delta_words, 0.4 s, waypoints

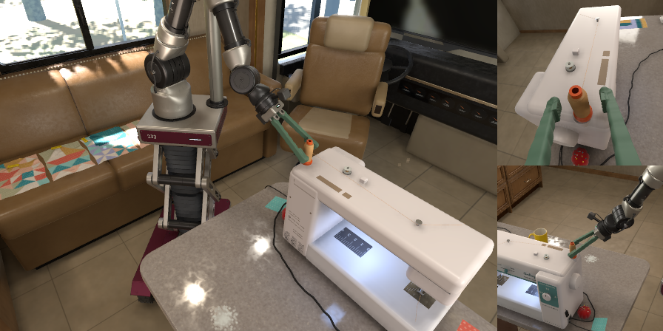R 171 512 725, 68 62 -39, -49 -1 -87, 60. Camera 869, 1 62 79, 100 -1 0

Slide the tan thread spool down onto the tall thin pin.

R left 52 up 31 away 2 tipaway 0 open 19
